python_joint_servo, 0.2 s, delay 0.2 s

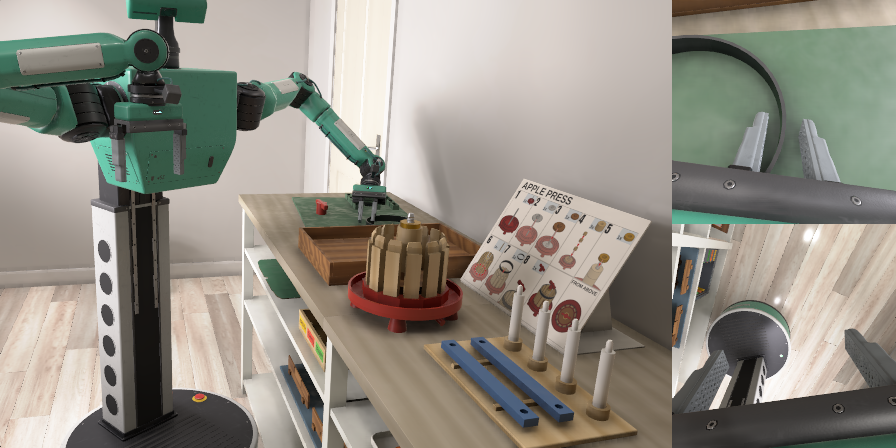R joints 119 67 -100 120 -72 98 -127, 463 -327 322, 0 0 -100, 0 -100 0, 110. L joints 73 114 -116 94 -27 57 -119, 253 628 31, 38 -60 -70, -85 -53 -1, 30. Torso joints 689. Base. Camera 1413 -971 530, -61 75 -26, 77 64 5
right.servo_j([2.072, 1.162, -1.754, 2.088, -1.261, 1.715, -2.212])
right.gripper.move(0.110)
left.servo_j([1.275, 1.991, -2.027, 1.640, -0.473, 0.994, -2.077])
left.gripper.move(0.030)
torso.move(0.689)
base.move(0.000, 0.000, 0.000)

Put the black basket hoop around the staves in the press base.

left.servo_j([1.275, 1.989, -2.025, 1.638, -0.473, 0.996, -2.074])
left.gripper.move(0.000)
